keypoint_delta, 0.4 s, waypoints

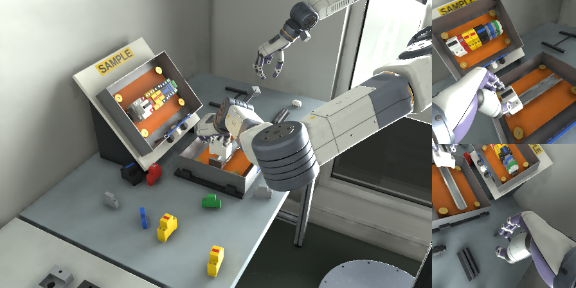R 182 659 1321, 1 100 0, -100 1 -8, 26, tips 15 26 124, 24 67 125, 7 67 125, -10 40 66, -22 39 59. L 10 711 1004, 18 94 30, 78 5 -63, 13, tips 15 -28 124, 15 -67 125, 6 -45 63, -11 -43 56, -22 -42 51. Base. Camera 837, 0 59 81, 100 0 0

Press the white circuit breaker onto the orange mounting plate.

R501500500495500499504499500t500500500m500500500r500500500l500500499 L497516498491499505511501488t502482495i503519494r500500500l500500500 B500500500
